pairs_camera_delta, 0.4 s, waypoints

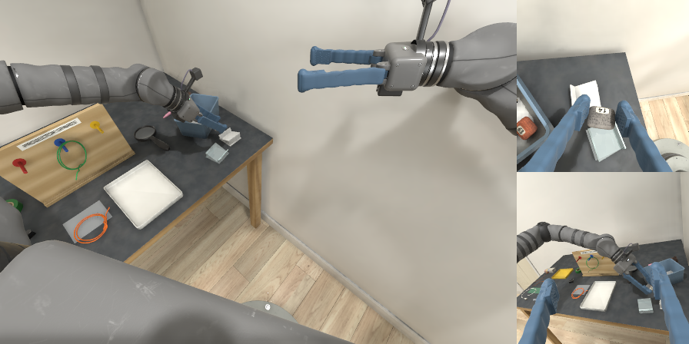R 94 -187 398, -95 -12 30, 31 -64 70, 124. L -135 -162 747, 55 20 81, 52 68 -52, 36. Camera 619, 0 -61 -80

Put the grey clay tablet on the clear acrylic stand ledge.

R: position x=+0 y=+0 z=+0 | L: position x=-4 y=+22 z=+1 rotation rx=-0.1 ry=+18.0 rz=+23.3 grip=-5
